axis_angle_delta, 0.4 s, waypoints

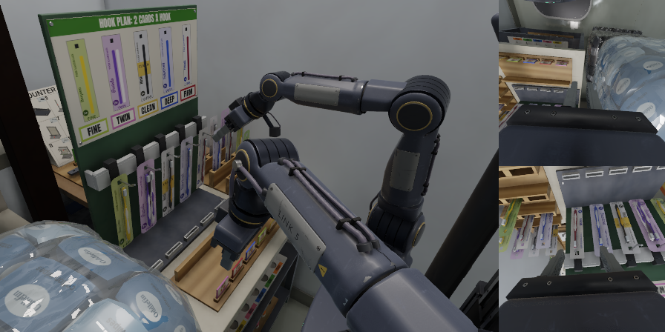R 566 -158 317, 65 2 -76, -1 100 1, 68. L 314 191 283, 21 0 -98, 0 100 0, 17. Base. Camera 124 518 721, 39 -75 -54, -86 -50 8

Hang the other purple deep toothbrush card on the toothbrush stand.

right position: 3.3 -11.1 -1.7; rotation: -0.59 0.81 0.09 0.6
left position: 0.0 0.0 0.0; rotation: 0.99 -0.14 0.05 0.1
